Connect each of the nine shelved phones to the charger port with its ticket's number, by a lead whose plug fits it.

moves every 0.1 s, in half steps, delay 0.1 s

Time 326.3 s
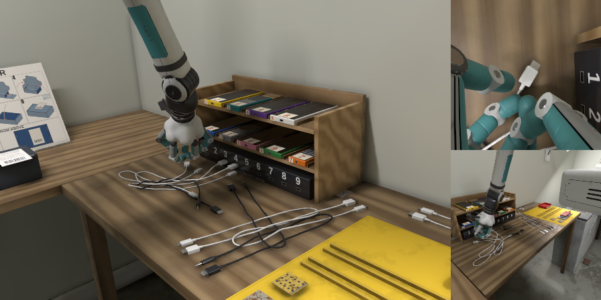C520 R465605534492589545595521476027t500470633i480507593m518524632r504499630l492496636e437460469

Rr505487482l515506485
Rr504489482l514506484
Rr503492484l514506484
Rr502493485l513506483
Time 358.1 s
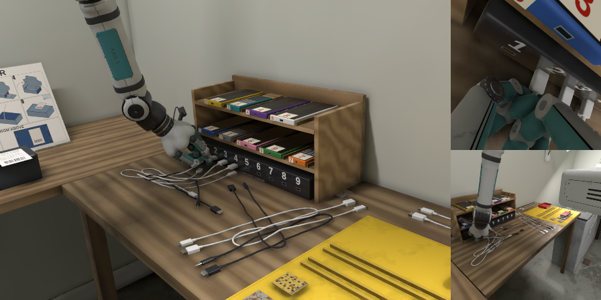C520 R477610537560575526533505406004t500496640i480507591m504510647r514504616l511493616e420470484

Rt500503499
hold
Rt500496501m501502500
Rt500496501
Rt500496501m502502500
Rt500496501
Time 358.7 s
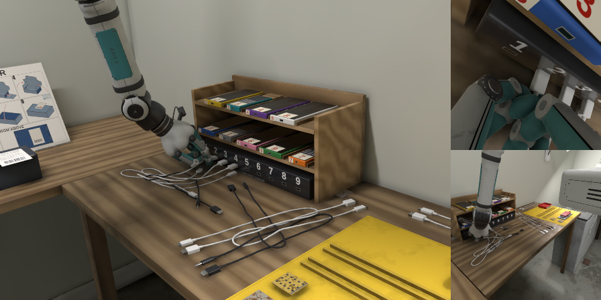C520 R477610537560575526534505406008t500493641i480507591m505513648r514504616l511493616e420469484

Rt500496501m503501500
Rt500496501m504500500
Rt500496501m505500500
Rt500496501
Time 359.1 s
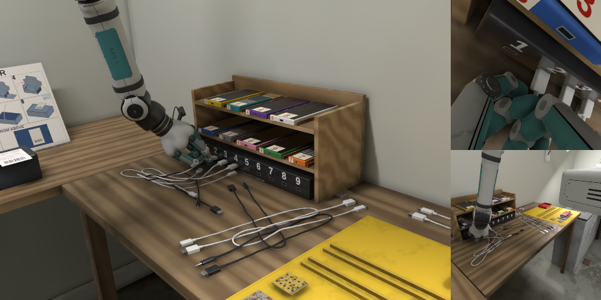C520 R477610537560575526533505406011t500489642i480507591m506514647r514504616l511493616e420469484

Rt500496501m504500500
Rt500496501
Rt500496501m503501500
Rt500496501
